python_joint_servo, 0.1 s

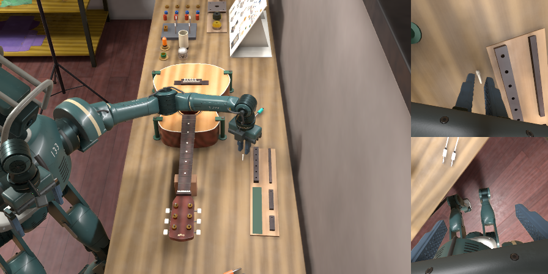R joints 155 34 -111 99 -36 101 -119, 324 -139 1152, 0 0 -100, 0 -100 0, 110. L joints 53 70 -34 64 -111 103 78, 433 607 842, -1 1 -100, 100 4 -1, 17. Torso joints 272. Base. Camera 1122 -474 2132, -45 56 -69, 79 61 -2
right.servo_j([2.700, 0.595, -1.934, 1.732, -0.632, 1.768, -2.083])
right.gripper.move(0.110)
left.servo_j([0.932, 1.218, -0.597, 1.116, -1.935, 1.803, 1.363])
left.gripper.move(0.017)
torso.move(0.272)
base.move(0.000, 0.000, 0.000)

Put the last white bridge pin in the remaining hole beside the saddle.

left.servo_j([0.893, 1.222, -0.565, 1.123, -1.931, 1.791, 1.762])
